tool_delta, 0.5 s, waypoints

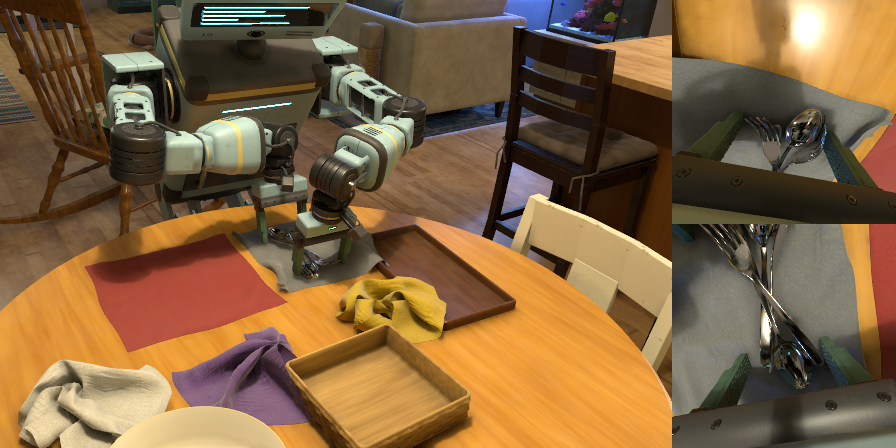R -82 701 1276, 9 98 -16, -86 0 -50, 83. L 1 700 1155, -9 99 14, -87 0 -50, 94. Base. Camera 717, 2 47 88, 100 -5 0

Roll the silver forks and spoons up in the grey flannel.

R500496500500498500494 L499497500500501500491 B500500500
